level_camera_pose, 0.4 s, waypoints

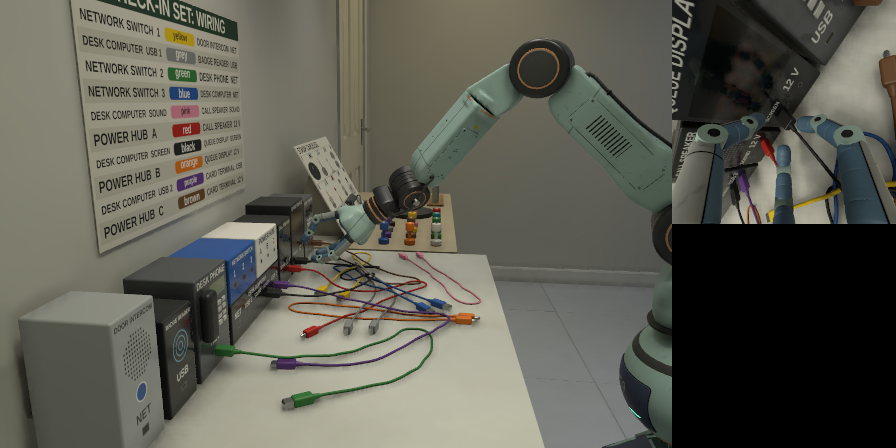R -50 326 1180, -81 57 15, 56 82 -10, 40, tips 0 -33 149, 22 13 147, -22 12 147. Base. Camera 381, 0 22 98, 100 1 0
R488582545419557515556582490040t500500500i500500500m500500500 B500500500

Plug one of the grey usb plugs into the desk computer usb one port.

R495577542419558502558581498015t500517495i488494496m512494496
